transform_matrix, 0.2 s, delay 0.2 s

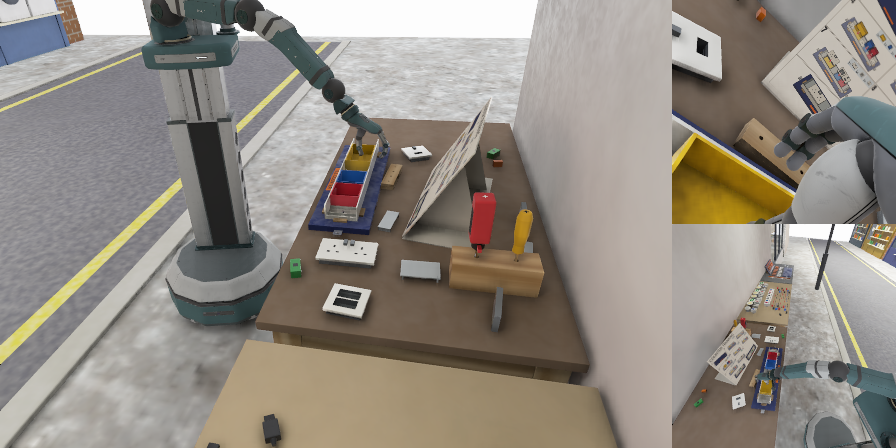R 413 668 68, 7 5 -100, 44 90 7, 60, tips 16 10 125, 24 86 126, 6 84 125. Base. Camera 1803 483 688, -84 3 -54, 6 100 -3
matrix: -0.898 0.435 0.071 0.413 0.439 0.897 0.048 0.668 -0.043 0.074 -0.996 0.068; gripper: 0.060; thumb: 0.016 0.010 0.125; index: 0.024 0.086 0.126; middle: 0.006 0.084 0.125
base: 0.000 0.000 0.000

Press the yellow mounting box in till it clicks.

matrix: -0.897 0.436 0.069 0.413 0.440 0.897 0.048 0.668 -0.041 0.073 -0.996 0.041; gripper: 0.062; thumb: 0.016 0.008 0.125; middle: 0.006 0.085 0.125
